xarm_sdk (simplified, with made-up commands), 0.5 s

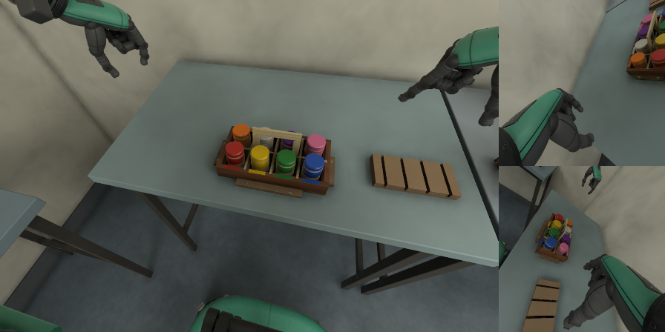R 509 -201 180, 7 -3 -100, 34 94 0, 71, tips 14 -12 123, 15 103 125, 6 43 75, -10 41 66, -21 39 60. L 520 379 188, 10 15 -98, -81 58 1, 30, tips 15 -16 125, 15 -78 126, 7 -44 74, -10 -41 66, -21 -39 60. Base. Camera 158 20 429, 56 18 -81, 24 -97 -5
right.set_servo_cartesian([508.6, -200.7, 179.6, -179.9, 4.3, 160.1])
right.set_gripper_position(624)
right.move_thumb(14.5, -12.2, 122.9)
right.move_index(14.9, 103.1, 124.5)
right.move_middle(6.0, 43.5, 74.6)
right.move_ring(-9.6, 40.5, 66.4)
right.move_little(-21.5, 39.0, 59.9)
left.set_servo_cartesian([519.8, 379.4, 188.1, 179.5, 10.2, -125.5])
left.set_gripper_position(270)
left.move_thumb(14.9, -15.5, 124.6)
left.move_index(14.8, -78.2, 125.8)
left.move_middle(6.7, -43.8, 74.0)
left.move_ring(-10.3, -40.5, 65.9)
left.move_little(-21.3, -38.7, 59.7)
base.move(0.0, 0.0, 0.0)

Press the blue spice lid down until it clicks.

finish()
